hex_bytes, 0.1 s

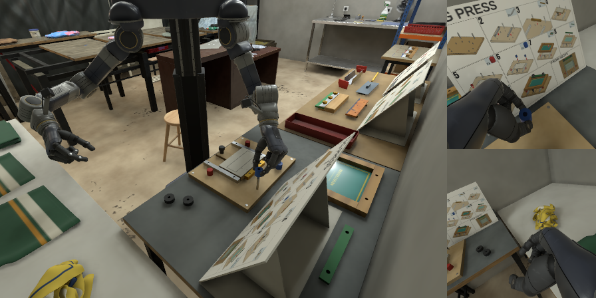R -433 421 583, 82 57 7, 8 0 -100, 25, tips 15 19 124, 15 74 125, 7 44 74, -10 40 66, -22 39 60. L 108 462 542, -38 89 -27, -57 1 82, 9, tips 16 -28 125, 16 -60 126, 6 -45 63, -10 -43 56, -22 -42 51. Base. Camera 561, -1 58 82, 100 1 0

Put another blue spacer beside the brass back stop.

800800800800800800BE68008008008008008008008008008008008008008008007F57FE810800800800FFF800800800800800800800800800800800800800800800800800800
